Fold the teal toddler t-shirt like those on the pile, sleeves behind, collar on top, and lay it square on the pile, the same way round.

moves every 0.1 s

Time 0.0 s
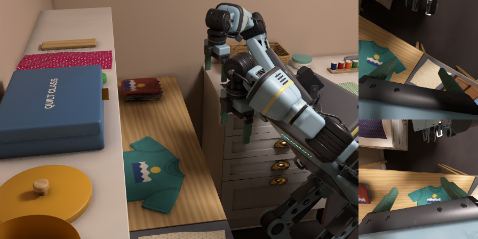C531 R531672614500600500544500410110e573644674 L540675517500600500544500410110e597656480

hold
R500498500 L500498500
R501494500e494499503 L501494500e501494501
R501488501e490495505 L501488501e502488502
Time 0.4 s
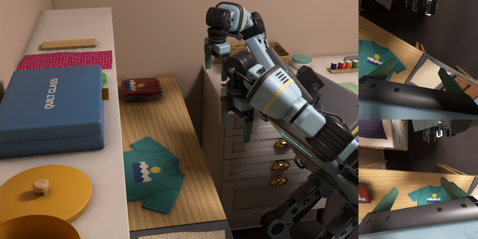C531 R531670614500600500544500410110e572644674 L540673517500600500544500410110e597655480

R501483501e492489505 L501482501e503482503
R501479501500500501500e494485503 L501478501e503479505
R501475500e495482501 L500475500e503477507
R500474500e497480499 L500474500500500501500e503477507
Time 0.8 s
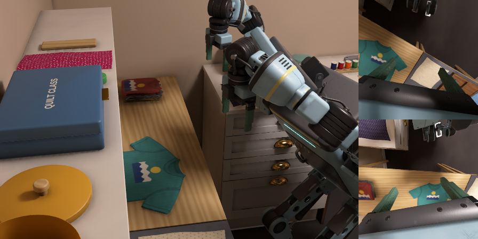C531 R532660614499600500544500410110e569638675 L540663517499600500544500410110e599647483

R499477500e498481499 L500477500e503479505
R500479500e498482500 L500480500e502480505
R500481500e499482501 L500481499e502480504
R500481500e499482501 L500480500e502480504
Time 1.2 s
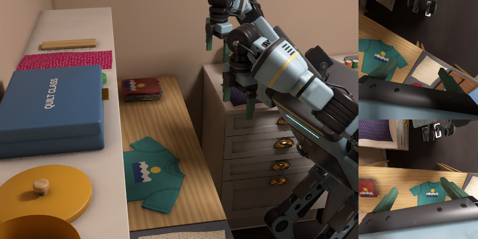C531 R532651615499600500544500410110e568629675 L540653517499600500544500410110e600638485

R500479500e499481500 L500479500e502479505
R500478500e500480499 L500479500e502479506
R500480500e500481500 L500480500e502480505
R500482500e500482501 L500482500e502481504
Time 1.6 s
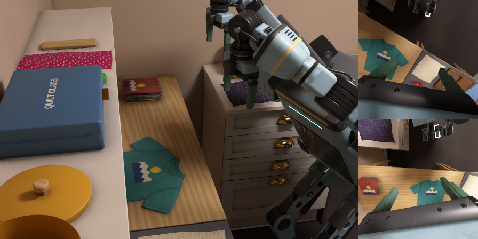C531 R532642615500600500544500410110e568621675 L540645517499600500544500410110e601629487

R499481500e500482500 L500481500e502480504
R499479499e500481500 L500479500e502480505
R500479499e500481500 L500479500e502480505
R500481500e501481501 L500481500e502480504
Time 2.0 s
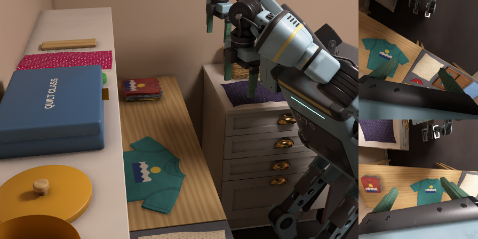C531 R532633614499600500544500410110e568613674 L540636517499600500544500410110e602620489

R500481500e501481501 L500481500e502480504
R500480500e501480501 L500480500e501480504
R500479500e500479501 L500480500e501480504
R500482500e500480501 L499482499e502480503
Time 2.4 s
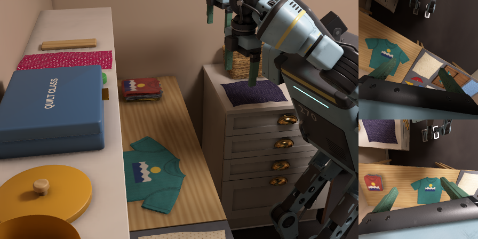C531 R532624614499600500544500410110e568604674 L540627517499600500544500410110e603611491

R499487499e500481503 L499487499e502482501
R498493499e498488502 L499494499500500499500e500489500
R498498499500500499500 L498499499
hold
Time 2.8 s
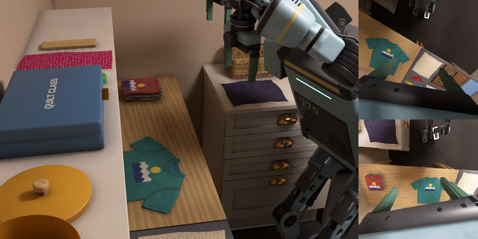C531 R531622614501600500544500410110e567599675 L539625517500600500544500410110e603606491

hold
hold
hold
hold
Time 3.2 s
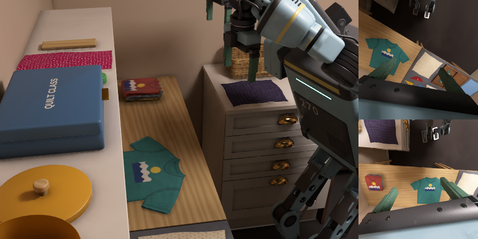C531 R531622614501600500544500410110e567599674 L540625517500600500544500410110e603607491

R500500500499501500500
R500500500497502500500
R501501500495503499500
R502502499493504497500e503504508
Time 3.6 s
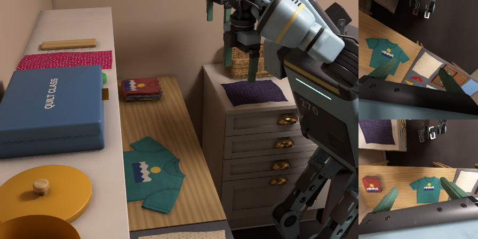C531 R531622614502600495541495409110e567600676 L540625517500600500544500410110e603607491

R503502497490506496500
R504502496487508495500e505508514
R504502495485510493500e506510516
R504500494482512491500e506512518
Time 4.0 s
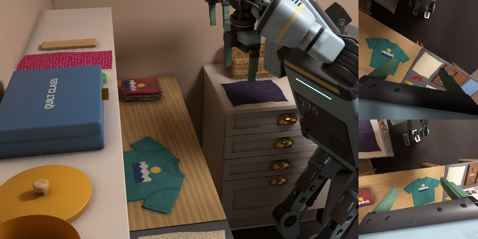C531 R533623612508596474527473408110e569603682 L540625517500600500544500410110e603607491

R504498493480513490500e506516520
R505496492478514488500e506519521
R505493490476515484500e505522522
R503488489474516481500e504524522
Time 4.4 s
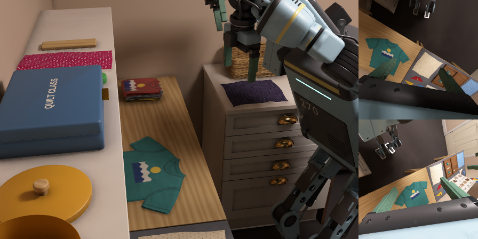C531 R534621608517579441498440420110e572611691 L540625517500600500544500410110e603607491

R501483490472516478500e503528522
R500479491471516474500e501532522
R497475493470516470500e499534520
R493471496470514466500e497536517
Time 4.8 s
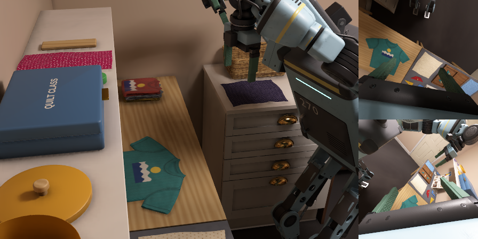C531 R533612605522537410453423457110e572624700 L540625517500600500544500410110e603606491

R489469499470511461500e494539514
R483469502470509457500e492540511
R477471504471506453500e489542508
R472475505473501450500e484543503
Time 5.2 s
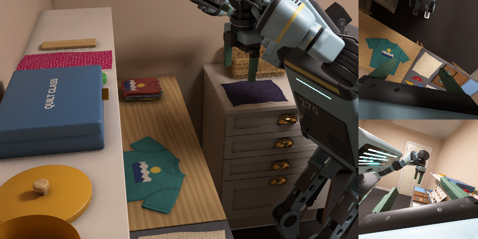C531 R525599606516481403409460492110e569641705 L540625517500600500544500410110e603606491

R467482504474497447500
R462490499476493444500
R461499491479488442500e475540489
R460511481483484441500e472537483
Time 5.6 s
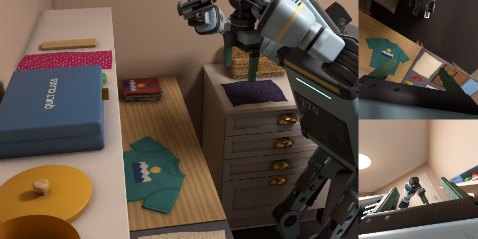C531 R509597604494444417410539480110e560659702 L540625517500600499544500410110e603606491

R464521468487481442500e471531479
R471531455492479443500e471525476
R479540444498479445500
R489547438504480449500
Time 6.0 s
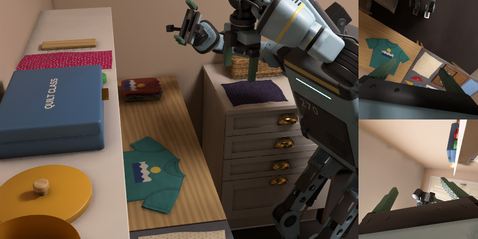C531 R498612583472451417478587456110e548670692 L540625517500600499544500410110e603606491

R499555434510482453500
R508560435515485458500
R515565439520488464500
R520568447524490469500e480497473
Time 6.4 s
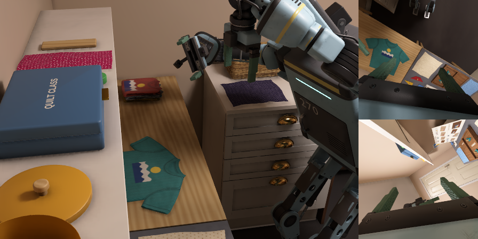C531 R502639556473490404540589479110e537673679 L540625517500600499544500410110e603606491

R525570455527492474500e482492475
R527570466529493478500e484490476
R529569476530494482500e485489474
R529566485530496485500e487488477
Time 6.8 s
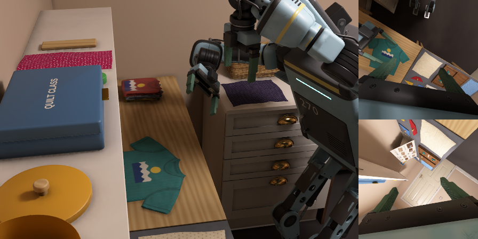C531 R515669542486537408567572519110e530669668 L540625517500600500544500410110e603606491

R529562494531497488500e488486477
R527556503530497490500e490485478
R525552510530497492500e491485479
R522546516529498494500e493484480
